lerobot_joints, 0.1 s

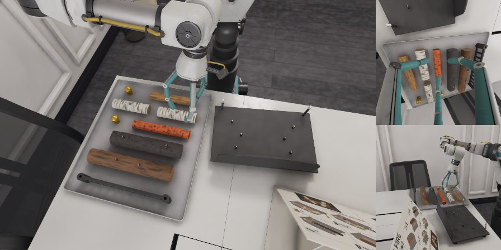R joints 111 43 -98 123 -96 93 -57, 460 -142 143, 23 -18 -96, 68 -67 29, 59, tips 0 -36 200, 31 18 199, -31 18 199. Torso joints 258. Base. Camera 792 -65 694, -45 -10 -89, -9 99 -7
{"j1.pos": 110.8, "j2.pos": 42.8, "j3.pos": -98.3, "j4.pos": 122.7, "j5.pos": -96.1, "j6.pos": 93.2, "j7.pos": -56.7, "grip.pos": 34, "thumb_x.pos": 0.0, "thumb_y.pos": -35.8, "thumb_z.pos": 199.9, "index_x.pos": 31.1, "index_y.pos": 17.7, "index_z.pos": 199.3, "middle_x.pos": -30.9, "middle_y.pos": 17.9, "middle_z.pos": 199.4, "t1.pos": 257.9, "forward.pos": 0.0, "left.pos": 0.0, "turn_left.pos": 0.0}

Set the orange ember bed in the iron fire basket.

{"j1.pos": 105.7, "j2.pos": 53.0, "j3.pos": -93.1, "j4.pos": 125.0, "j5.pos": -98.9, "j6.pos": 90.4, "j7.pos": -78.7, "grip.pos": 34, "thumb_x.pos": 0.0, "thumb_y.pos": -35.5, "thumb_z.pos": 199.9, "index_x.pos": 31.2, "index_y.pos": 17.7, "index_z.pos": 199.2, "middle_x.pos": -31.2, "middle_y.pos": 17.5, "middle_z.pos": 199.2, "t1.pos": 258.0, "forward.pos": -0.1, "left.pos": 0.3, "turn_left.pos": 0.0}
